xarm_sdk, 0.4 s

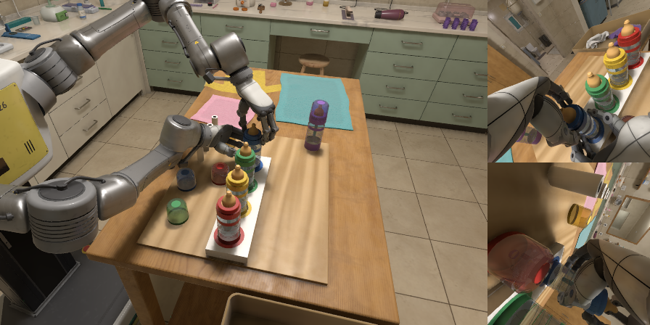R 654 328 939, 92 11 -39, -19 96 -19, 48, tips 13 16 134, 25 81 135, 6 80 135, -11 76 132. L 664 330 1009, -1 0 -100, -94 33 1, 58, tips 13 -14 134, 25 -88 136, 7 -88 136, -11 -43 71. Base. Camera 858 -357 1499, -24 73 -64, 94 33 2
right.set_servo_cartesian([653.9, 327.5, 938.7, -153.9, 64.4, -144.7])
right.set_gripper_position(397)
right.move_thumb(12.9, 15.9, 134.0)
right.move_index(25.4, 81.4, 135.4)
right.move_middle(6.2, 79.8, 135.3)
right.move_ring(-11.1, 76.5, 131.7)
left.set_servo_cartesian([664.4, 330.0, 1009.4, 179.5, -0.3, -109.1])
left.set_gripper_position(475)
left.move_thumb(12.5, -13.6, 134.1)
left.move_index(25.2, -88.0, 135.7)
left.move_middle(6.9, -87.6, 135.6)
left.move_ring(-10.7, -43.5, 71.1)
base.move(0.0, 0.0, 0.0)

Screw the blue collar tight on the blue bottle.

right.set_servo_cartesian([653.8, 327.5, 938.7, -153.7, 64.4, -144.5])
right.set_gripper_position(274)
right.move_thumb(11.9, 40.9, 129.0)
right.move_index(23.5, 68.0, 133.2)
right.move_middle(6.5, 71.4, 133.6)
right.move_ring(-10.9, 72.7, 130.8)
left.set_servo_cartesian([663.4, 329.3, 1009.5, 180.0, 0.1, -64.0])
left.set_gripper_position(478)
left.move_thumb(12.2, -13.8, 134.0)
left.move_index(25.0, -88.3, 135.6)
left.move_middle(6.9, -87.5, 135.6)
left.move_ring(-10.7, -43.5, 70.8)
